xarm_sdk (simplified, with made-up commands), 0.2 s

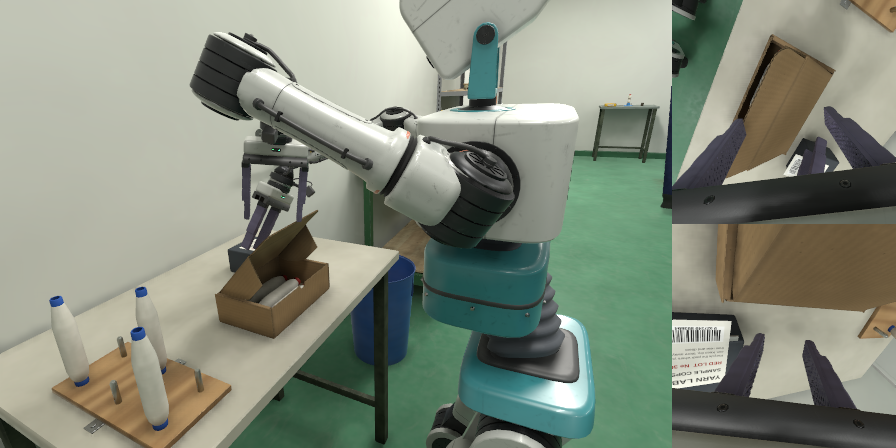R 636 -43 123, 26 46 -85, -13 89 45, 51. L 489 41 253, 17 0 -99, 81 57 14, 103. Base. Camera -34 701 515, 46 -83 -33, -88 -47 -4
right.set_servo_cartesian([635.9, -42.6, 122.7, 152.3, 17.0, 179.6])
right.set_gripper_position(335)
left.set_servo_cartesian([488.9, 40.9, 252.9, 172.1, 5.8, 124.6])
left.set_gripper_position(681)
base.move(0.0, 0.0, 0.0)

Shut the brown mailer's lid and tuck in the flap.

right.set_servo_cartesian([642.6, -17.1, 78.9, 150.5, 15.7, 179.9])
left.set_servo_cartesian([489.7, 41.0, 252.0, 171.8, 5.9, 124.7])
